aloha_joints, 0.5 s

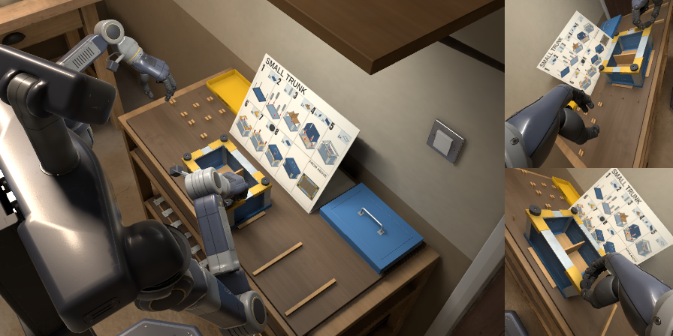R joints 11 30 -68 112 7 -92 39, 388 47 138, 0 -1 -100, 91 42 -1, 15, tips 14 32 124, 24 63 125, 7 61 125, -10 40 61, -21 40 56. L joints 92 72 -73 84 99 -81 -52, 416 453 220, -1 -1 -100, -76 65 0, 34, tips 15 -22 124, 24 -72 126, 6 -71 125, -10 -40 66, -22 -39 60. Torso joints 656. Base. Camera -33 -646 1222, 38 53 -76, 81 -59 0
[1.601, 1.255, -1.274, 1.471, 1.729, -1.421, -0.902, 0.36, 0.015, -0.022, 0.124, 0.024, -0.072, 0.126, 0.006, -0.071, 0.125, -0.010, -0.040, 0.066, -0.022, -0.039, 0.060, 0.199, 0.530, -1.192, 1.949, 0.116, -1.610, 0.685, 0.16, 0.014, 0.032, 0.124, 0.024, 0.063, 0.125, 0.007, 0.061, 0.125, -0.010, 0.040, 0.061, -0.021, 0.040, 0.056, 0.656, 0.000, 0.000, 0.000]

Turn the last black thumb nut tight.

[1.600, 1.256, -1.274, 1.472, 1.729, -1.421, -0.901, 0.36, 0.016, -0.022, 0.124, 0.024, -0.072, 0.125, 0.006, -0.071, 0.125, -0.010, -0.040, 0.066, -0.021, -0.039, 0.060, -0.188, 0.611, -1.030, 1.776, -0.134, -2.003, 1.347, 0.00, 0.019, 0.059, 0.113, 0.021, 0.049, 0.120, 0.006, 0.048, 0.119, -0.010, 0.040, 0.058, -0.021, 0.040, 0.053, 0.656, 0.000, 0.000, 0.000]
